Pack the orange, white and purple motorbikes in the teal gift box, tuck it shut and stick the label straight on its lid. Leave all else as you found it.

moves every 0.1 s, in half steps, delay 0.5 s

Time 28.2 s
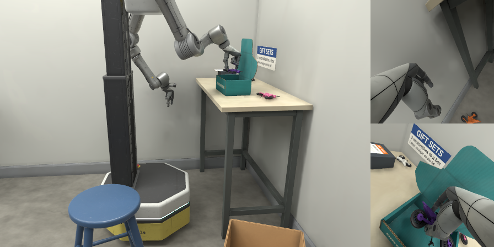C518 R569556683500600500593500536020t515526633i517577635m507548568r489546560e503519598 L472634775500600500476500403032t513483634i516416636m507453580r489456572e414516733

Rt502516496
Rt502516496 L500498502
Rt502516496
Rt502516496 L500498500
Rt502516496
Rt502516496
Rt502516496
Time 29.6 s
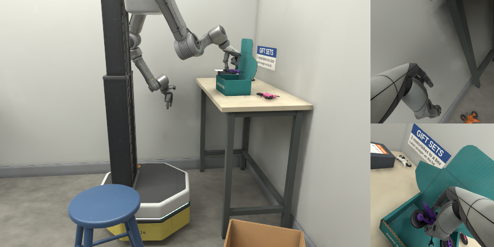C518 R569560683500600500593500536020t515526633i517577635m507548568r489546560e502520597 L471636776500600500478500402032t513483634i516416636m507453580r489456572e415517733

R498536498t502516496
R498520498t502516496
R498508498t502516496
Rt502516496
Rt502516496
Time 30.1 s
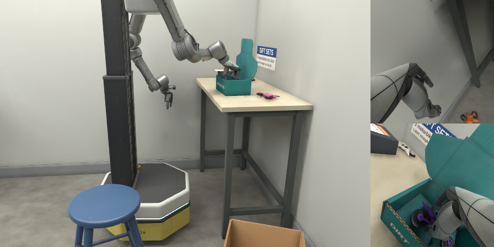C518 R569580683500600499593500536020t515526633i517577635m507548568r489546560e499520599 L471636776500600500478500402032t513483634i516416636m507453580r489456572e415517733

Rt501515497i501485497
R498498498t501507499i501493499
R498496498t500499500i501500500
Ri500501500
R498496498
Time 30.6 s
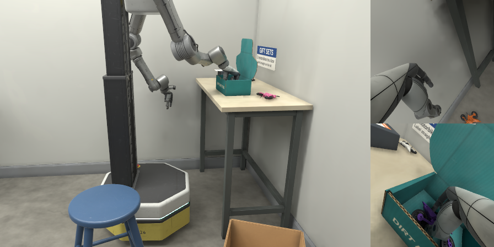C518 R569584683500600500593500536020t515526633i517577635m507548568r489546560e499521600 L471635776500600500478500402032t513483634i516416636m507453580r489456572e415517733

R498494498t500499500i500501500
R498494498i500501500
R498472500t499494500i500505500m500500502r500499502
R498440500t499494500i500505500m500499506r500499505
R500418498m500498508r500498508e515494490
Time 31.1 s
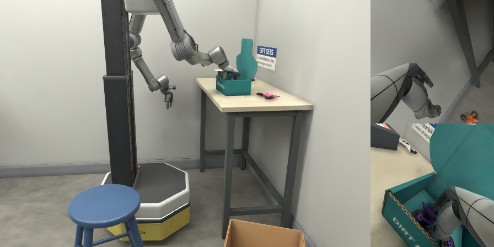C518 R569584683500600500593500536023t514524634i516579635m507548568r489546560e499521599 L471636776500600500478500402032t513483634i516416636m507453580r489456572e415517733

R500414496i500501500m500499508r500498507e519492490
R494420479500502500500m500500505r500499505e510498479
R489432452500502498500m500501503r500500503
R487452424500504496500r500500502
R483470403501506494500m500500501
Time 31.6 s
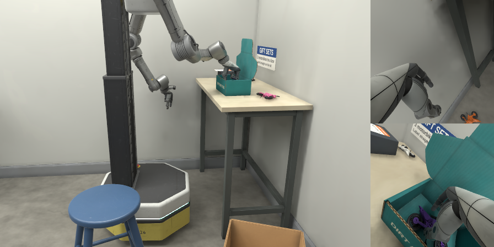C518 R569575683500600500593500536031t513519634i516584635m507547572r489545564e499521598 L471636776500600500478500402032t513483634i516416636m507453580r489456572e415517733

R480480395501506492500m500500501
R480482395501504492500e462506409
R482484395501504492500e462498407
R482486395503506492500e456494410
R480488395503506494500
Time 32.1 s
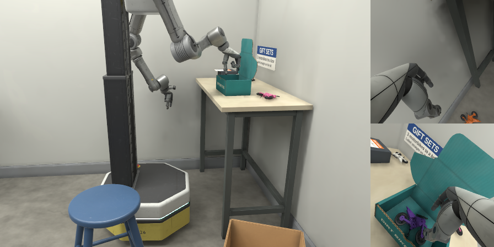C518 R567557668504600501594496534032t513517634i516584635m507547579r489544571e497522584 L471636776500600500478500402032t513483634i516416636m507453580r489456572e415517733

R478488393501506494500
R476490395501506492500
R476490395501506492500e440474412
R478492397501506492500e440466412
R478494397501504492500
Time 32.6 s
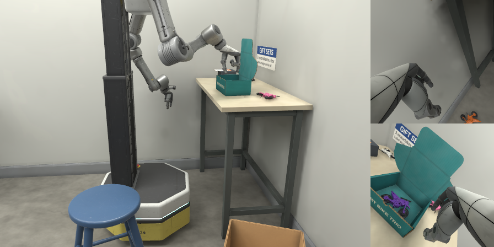C518 R562552640511599503595489529032t513517634i516584635m507547580r489544571e484522559 L471636776500600500478500402032t513483634i516416636m507453580r489456572e415517733

R476496397501504492500
R474496396503506492500
R476496397503506492500e425450435
R476498397501506490500e426446441
R476498397501506490500
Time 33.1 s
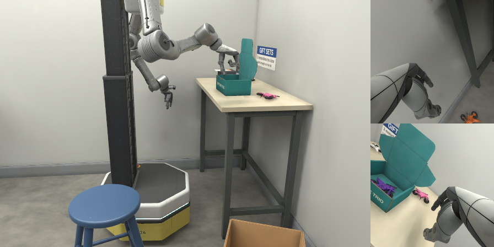C518 R556550611519598504595481524032t513517634i516584635m507547580r489544571e467514536 L471635776500600500478500402032t513483634i516416636m507453580r489456572e415517733

R476498397501506492500
R476496399501506492500
R476498399501506492500
R478498411501506492500
R484498432501504494500
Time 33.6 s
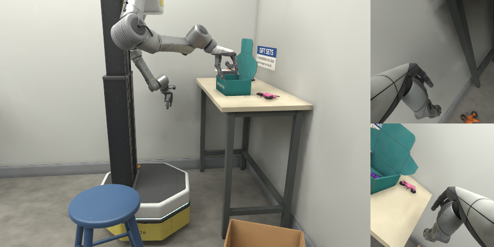C518 R550549586526596505595474519032t513517634i516584635m507547580r489544571e451503521 L471635776500600500478500402032t513483634i516416636m507453580r489456572e415517733

R490500461
R498500486500502498500
hold
R500500502
hold
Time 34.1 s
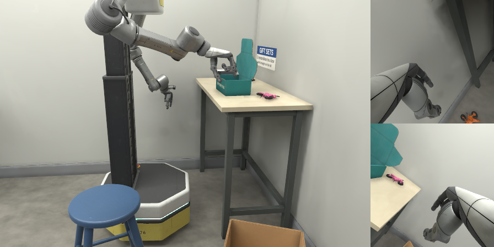C518 R544548558533594505593466514032t513517634i516584635m507547580r489544571e429488514 L471635776500600500478500402032t513483634i516416636m507453580r489456572e415517733

L500502500
R500506500e507502495 L500506500e500506502
R500514502e507510493 L500514500e498514502
R500520502e502520496 L500520502e498520502
R500524500e500526500 L500526502e500526502
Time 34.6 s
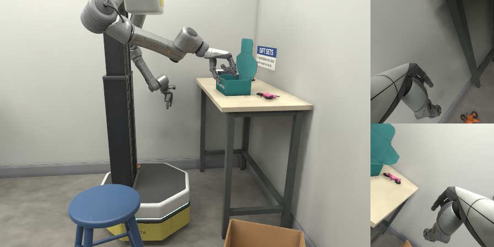C518 R544548556534594505593466513032t513517634i516584635m507547580r489544571e427488514 L471635776500600500478500402032t513483634i516416636m507453580r489456572e415517733

R500530500e500532500 L500532502e500532500
R500538502e500538500 L500538500e500538500
R500544502e500544502 L500542500e502542498
R500548500e499548506 L500548500e506544499
R500548500e500546504 L500550500e508544499
